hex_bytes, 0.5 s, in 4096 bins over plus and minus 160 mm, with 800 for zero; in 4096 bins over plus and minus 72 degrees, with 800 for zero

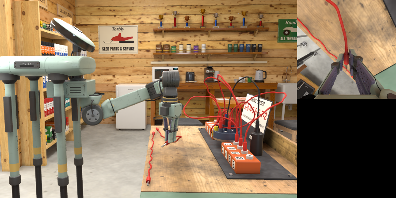R 88 306 1172, -1 100 -1, 74 0 -67, 15. Base. Camera 432, 0 12 99, 100 0 0

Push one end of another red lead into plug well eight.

922B086ED79D932BA1FFF800800800
